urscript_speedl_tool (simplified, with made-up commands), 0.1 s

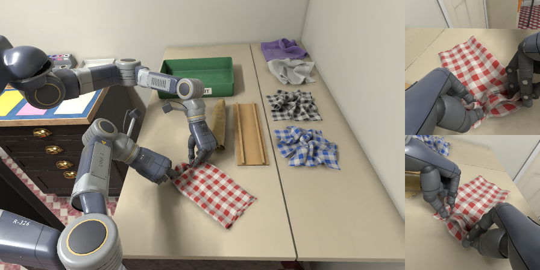R -146 615 476, 20 94 28, 88 -4 -48, 0, tips 10 51 122, 21 41 122, 10 61 126, -10 43 56, -22 42 51. L -67 624 514, -30 93 -22, -64 -2 77, 0, tips 18 -35 124, 17 -50 125, 6 -45 63, -10 -43 56, -22 -42 51. Base. Camera 641, -5 70 72, 100 7 0

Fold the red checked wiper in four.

right: speedl(in_tool([0.009, 0.013, -0.038, 0.00, 0.00, 0.00]), a=5)
right: rq_move(255)
right: set_thumb([0.000, 0.000, 0.000])
right: set_index([0.000, 0.000, 0.000])
right: set_middle([0.000, 0.000, 0.000])
right: set_ring([0.000, 0.000, 0.000])
right: set_little([0.000, 0.000, 0.000])
left: speedl(in_tool([0.019, -0.003, -0.044, 0.00, 0.00, 0.00]), a=5)
left: rq_move(255)
left: set_thumb([0.000, 0.000, 0.000])
left: set_index([0.000, 0.000, 0.000])
left: set_middle([0.000, 0.000, 0.000])
left: set_ring([0.000, 0.000, 0.000])
left: set_little([0.000, 0.000, 0.000])
set_base([0.000, 0.000, 0.00])
